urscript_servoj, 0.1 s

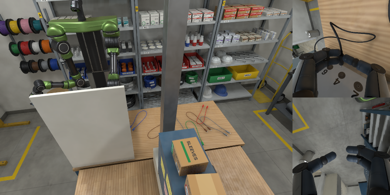R joints 50 -12 129 -22 -81 -129, 300 -517 152, 22 -4 -97, 18 98 0, 22, tips 0 -20 129, 12 19 130, -12 19 131. L joints -8 35 61 -6 -90 -83, 696 71 116, 9 -57 -81, 8 82 -57, 5, tips 0 12 127, 12 -10 129, -12 -11 130. Torso joints 763. Base. Camera 1510 340 1113, -78 8 -63, 13 99 -3
servoj([0.8805, -0.2088, 2.2468, -0.3916, -1.4166, -2.2565]) # right
rq_move(211) # right
set_thumb([0.000, -0.020, 0.129]) # right
set_index([0.012, 0.019, 0.130]) # right
set_middle([-0.012, 0.019, 0.131]) # right
servoj([-0.1343, 0.6158, 1.0614, -0.1041, -1.5659, -1.4449]) # left
rq_move(246) # left
set_thumb([0.000, 0.012, 0.127]) # left
set_index([0.012, -0.010, 0.129]) # left
set_middle([-0.012, -0.011, 0.130]) # left
set_torso([0.763])
set_base([0.000, 0.000, 0.0000])

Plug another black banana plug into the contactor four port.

set_index([0.012, 0.019, 0.131]) # right
servoj([-0.1335, 0.6375, 1.0214, -0.1076, -1.5437, -1.4384]) # left
rq_move(255) # left
set_thumb([0.000, 0.003, 0.122]) # left
set_index([0.012, -0.003, 0.126]) # left
set_middle([-0.012, -0.002, 0.125]) # left
set_base([0.000, 0.000, 0.0001])
